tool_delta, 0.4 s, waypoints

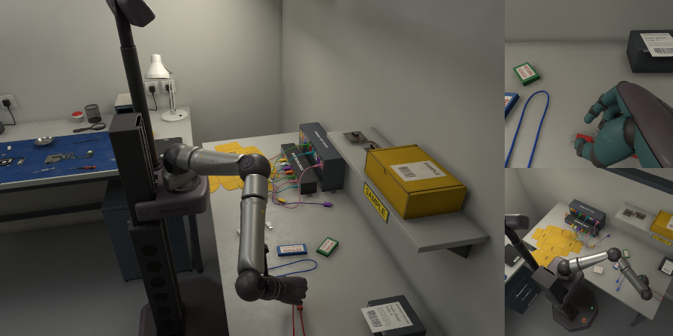R 89 910 776, 4 79 61, 100 1 -7, 12, tips 15 27 124, 16 65 125, 6 43 73, -10 40 65, -21 39 59. Base. Camera 1819, -2 53 85, 100 4 0

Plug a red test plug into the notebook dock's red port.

R464503485504500494497t500499501i500502501m500500501r500500501l500500501 B500500500
